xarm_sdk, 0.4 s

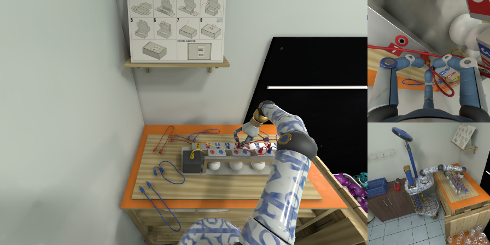R 600 -174 961, -8 33 -94, -24 91 34, 21, tips 0 -18 132, 16 9 132, -17 9 133. Base. Head 0 40. Camera 25 151 1606, 76 0 -64, 0 -100 0
arm.set_servo_cartesian([600.1, -174.2, 960.7, 160.4, 0.2, -165.2])
arm.set_gripper_position(125)
arm.move_thumb(0.0, -18.3, 132.5)
arm.move_index(15.6, 9.0, 132.2)
arm.move_middle(-16.6, 9.5, 132.7)
base.move(0.0, 0.0, 0.0)
head.move(0.1, 40.1)

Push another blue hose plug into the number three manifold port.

arm.set_servo_cartesian([592.9, -160.6, 1034.0, 160.5, -0.4, -170.1])
arm.set_gripper_position(116)
arm.move_thumb(0.0, -17.2, 132.5)
arm.move_index(16.0, 9.2, 132.2)
arm.move_middle(-15.6, 9.0, 132.8)
base.move(0.0, 0.2, 0.0)
